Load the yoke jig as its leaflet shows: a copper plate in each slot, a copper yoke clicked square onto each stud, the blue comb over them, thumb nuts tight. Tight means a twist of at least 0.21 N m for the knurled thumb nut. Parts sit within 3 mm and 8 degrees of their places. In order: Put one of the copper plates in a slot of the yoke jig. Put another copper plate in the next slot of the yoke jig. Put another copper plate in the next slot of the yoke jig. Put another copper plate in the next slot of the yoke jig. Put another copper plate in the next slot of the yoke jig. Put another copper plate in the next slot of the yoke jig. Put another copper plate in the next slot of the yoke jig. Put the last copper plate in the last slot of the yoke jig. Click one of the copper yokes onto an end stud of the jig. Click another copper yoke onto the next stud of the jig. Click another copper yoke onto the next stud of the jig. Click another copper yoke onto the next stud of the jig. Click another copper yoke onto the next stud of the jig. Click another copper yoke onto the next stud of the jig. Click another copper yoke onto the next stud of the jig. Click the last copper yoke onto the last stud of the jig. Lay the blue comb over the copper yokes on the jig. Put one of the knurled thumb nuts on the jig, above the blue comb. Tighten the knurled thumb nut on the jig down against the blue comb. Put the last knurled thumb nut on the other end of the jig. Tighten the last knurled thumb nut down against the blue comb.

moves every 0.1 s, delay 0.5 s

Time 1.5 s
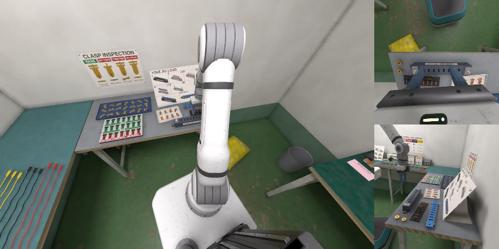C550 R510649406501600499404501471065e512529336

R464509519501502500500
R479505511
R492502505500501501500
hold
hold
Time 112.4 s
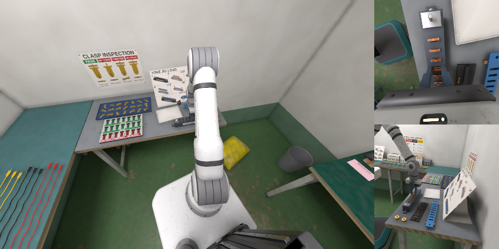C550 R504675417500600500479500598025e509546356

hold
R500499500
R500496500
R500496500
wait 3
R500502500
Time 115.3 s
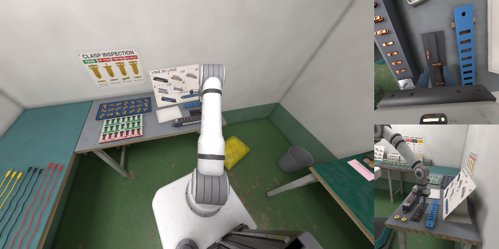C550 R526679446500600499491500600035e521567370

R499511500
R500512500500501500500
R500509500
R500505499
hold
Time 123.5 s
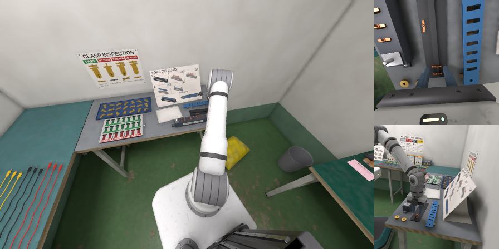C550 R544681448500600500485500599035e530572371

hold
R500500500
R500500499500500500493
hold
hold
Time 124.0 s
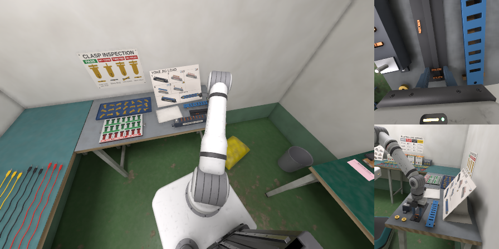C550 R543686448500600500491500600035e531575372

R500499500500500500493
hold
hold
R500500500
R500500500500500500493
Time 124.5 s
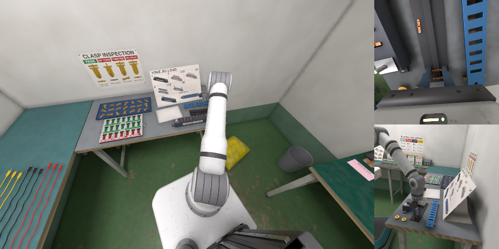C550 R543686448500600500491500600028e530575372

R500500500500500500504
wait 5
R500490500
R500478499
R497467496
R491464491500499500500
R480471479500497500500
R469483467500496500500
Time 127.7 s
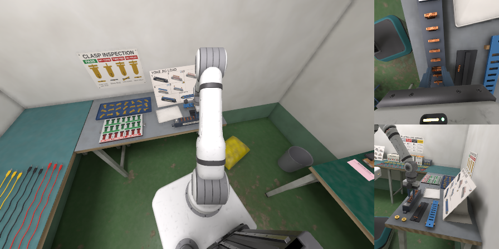C550 R516675419500600500480500598025e515547357

R500507500
hold
hold
R500500500
R500496500500499500500
hold
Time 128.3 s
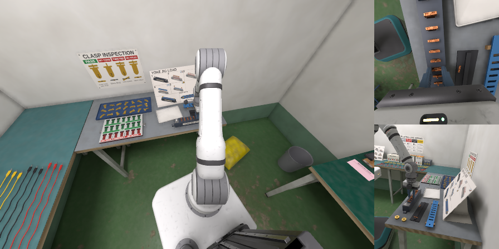C550 R516676419500600500480500598025e515548358

hold
hold
R500502500
R500503500500500500510
R500503500
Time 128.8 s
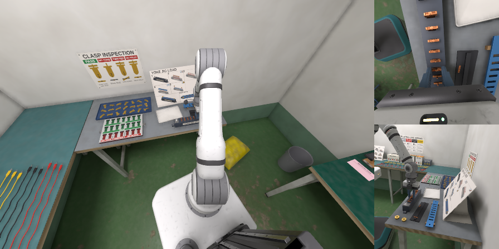C550 R516675419500600500479500598025e515547357

hold
hold
hold
hold
R501489501
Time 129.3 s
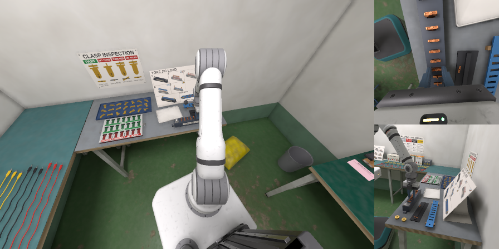C550 R516676419500600500479500598034e515548358

R505479504
R518479516500501500500
R532487529500502500500
R541495538500502500500
R544499539500503500500
R545500539500503500500
R544503539500502500500
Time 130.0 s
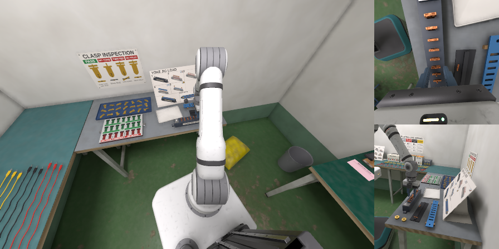C550 R517671421500600500479500598035e517546356

R537513533500502500500
R527523525
R514528513
R505526504
R500515500
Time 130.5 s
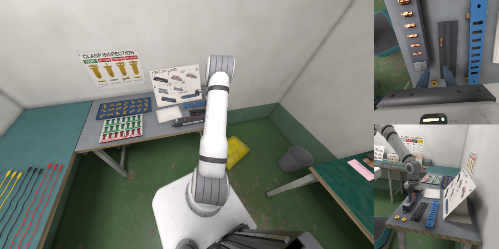C550 R540669441500600500484500599035e529561365

hold
hold
hold
R500506500
R500511499
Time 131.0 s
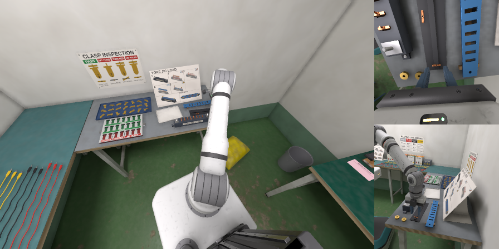C550 R550680449500600499485501599035e534574371

R500512499
R500509500
R500505500
hold
hold
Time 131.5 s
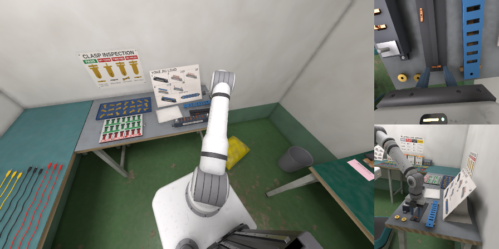C550 R549682449500600500485500599035e534575372

R500500500501501500493
hold
R500500500500500500500
R500499500500500500493
hold
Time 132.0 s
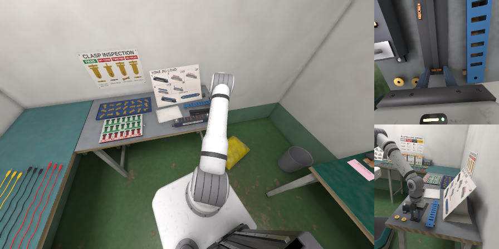C550 R549686449500600500485500599035e534577373

R500500500500500500493
hold
hold
hold
hold
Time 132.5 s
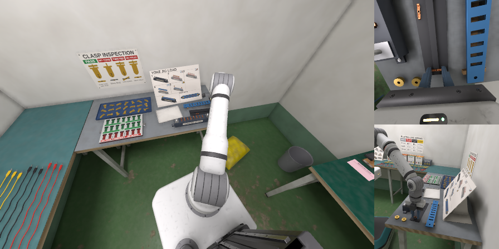C550 R549686449500600500486499599025e534577372

R500489499
R500478499
R497467496
R492464491500499500500
R480471480500498500500
R469483468499498500500
R463492461499497500500
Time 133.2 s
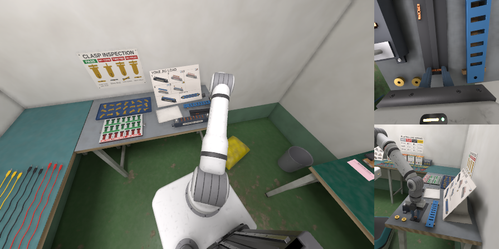C550 R549683449500600500486500599025e533574371

R461497460499497500500
R461499460499497500500
R464501463500497500500
R475506474
R487511486
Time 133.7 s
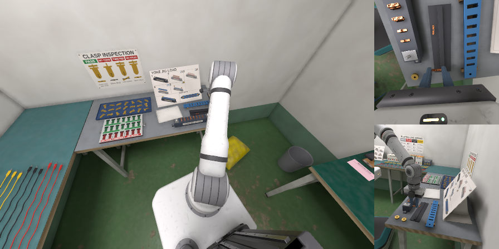C550 R539669439500600501483499599025e527555362

R495509495
hold
hold
hold
R501503499500499500500
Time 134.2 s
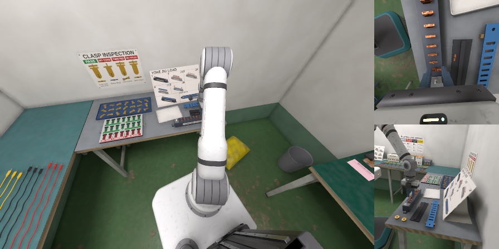C550 R522671422500600501479499598025e519546356

R501506499
R501507499
R500506500
hold
R500503500
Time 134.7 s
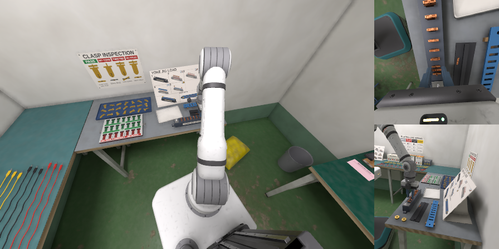C550 R521672421500600501479499598025e518547356

hold
hold
hold
R500498500
R500493500
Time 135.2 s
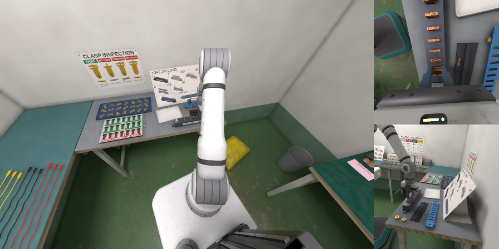C550 R522675421500600501478499598025e518548358

R500493500
hold
hold
hold
R499502499500499500500
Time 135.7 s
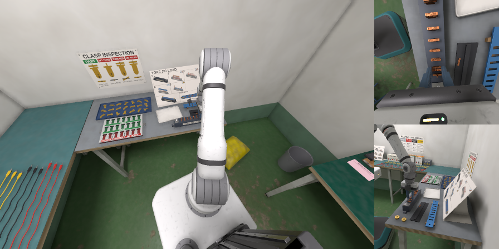C550 R522673420500600501478500598025e518547356

R499505500500498500500
R499506500
R500505500500499500500
hold
hold
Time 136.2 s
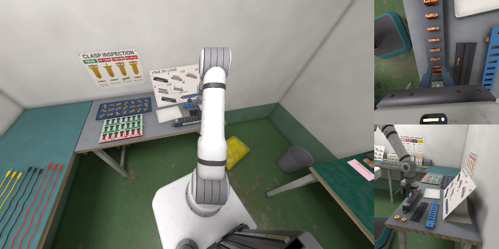C550 R521673420500600501477499597025e518547357

hold
R500497500
R500493500
R500493500
hold
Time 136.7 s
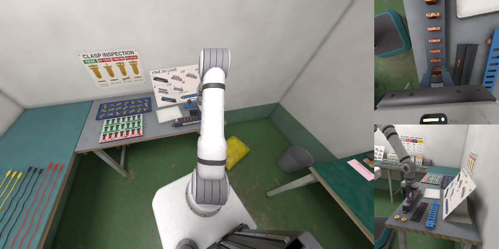C550 R521675421500600501475499597025e518548357

hold
hold
R501503499
R501506500
R500507500
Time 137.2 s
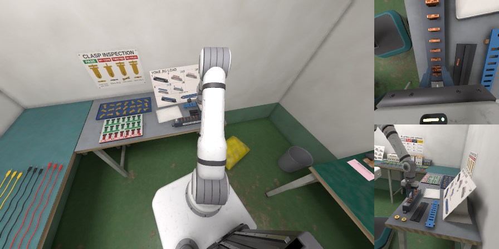C550 R521673421500600500476500597025e518547356

R500505500
hold
hold
R500500500
hold
hold
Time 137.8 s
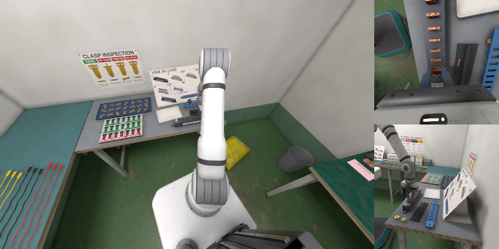C550 R521675420500600500476500597025e518548357

R500503500
R500506500
R500505500
hold
hold
R500499500
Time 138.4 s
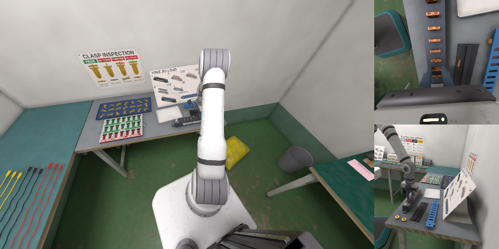C550 R521675421500600500476500597025e518548358

R500496500
R500496500
hold
hold
hold
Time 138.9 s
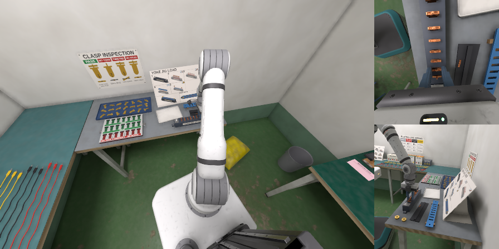C550 R521676421500600500476500597025e518549358

R501502500
R501504500500500500510
hold
hold
hold
hold
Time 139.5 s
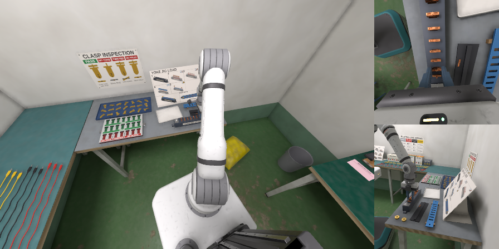C550 R521675421500600500476500597025e518548358

hold
R499488501500498500500
R499478502500495500500
R498479508500483500500
R498488514500470500500
R497496519500462500500
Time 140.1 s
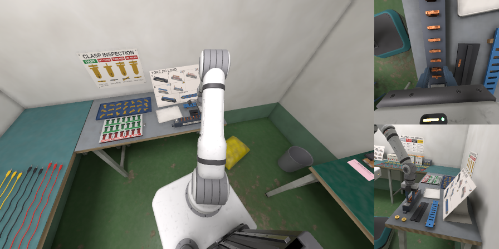C550 R522676421500600500476500597035e519549358

R497499519500459500500
R497500519500459500500
R497500519500459500500
R496501519500459500500
R496503518500461500500
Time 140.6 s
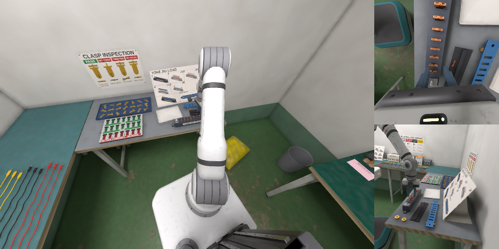C550 R521669425500600500446500584035e518547357

R497515514500469500500
R498527510500477501500
R499532505501488501500
R500528502501496500500
R500517500
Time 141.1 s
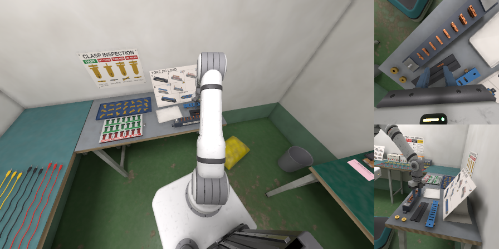C550 R519669435500600500403500524035e517554362

R500506500
hold
hold
hold
hold
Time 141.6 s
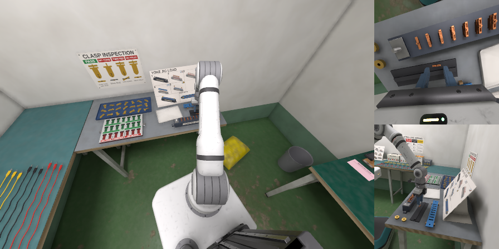C550 R518682439500600500400500495035e517564368

R500505499
R500510499500499500500
R500512499
R500509500
R500506500
R500502500
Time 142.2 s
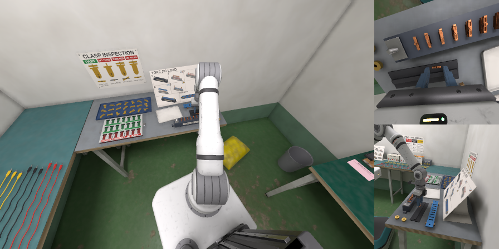C550 R518683439500600500400500495035e517564369

hold
R500499499500500500493
hold
hold
R500500500500500500493
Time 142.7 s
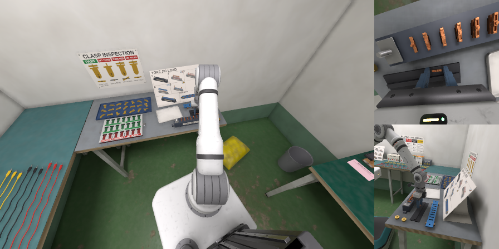C550 R518688439500600500400500495035e517567370

R500500500500500500493
hold
hold
R500500500500500500493
R500500500500500500504
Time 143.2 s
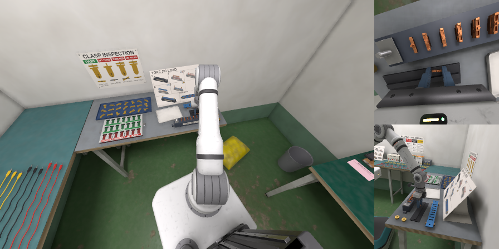C550 R518688439500600500400500495025e517566370

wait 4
R500487500
R500473500
R501461498500504500500
R502458496500510500500
R505469491500522500500
R507484486499534500500
R509494484499540500500
R509498483500542500500
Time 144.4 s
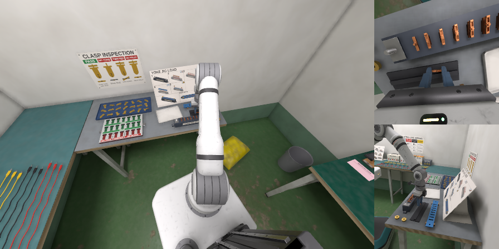C550 R518680439500600500400500495025e517560366

R509500482500542500500
R509500482499542500500
R509500482499542500500
R508501483500539500500
R506505488500529500500
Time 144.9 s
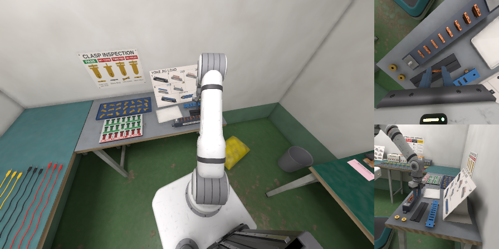C550 R521669432500600500412500547025e519551360

R504510493500518500500
R502509497500508499500
hold
R499500499500500500500
hold
